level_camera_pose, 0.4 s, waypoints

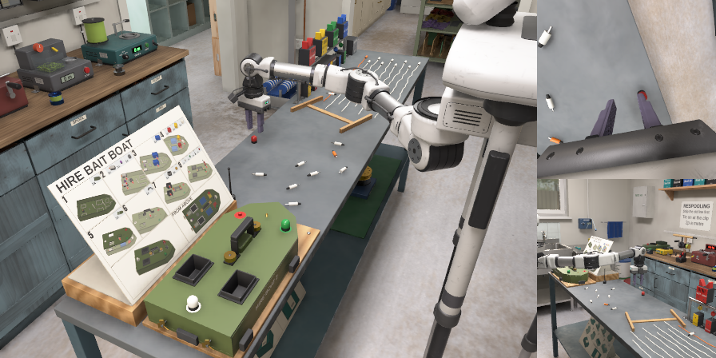R -60 708 1421, 1 100 -1, -78 1 63, 38. Base. Camera 790, -1 55 84, 100 2 0
R485677605501600499422501563038 B500500500

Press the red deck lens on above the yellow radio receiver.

R483679615501600500422501563038
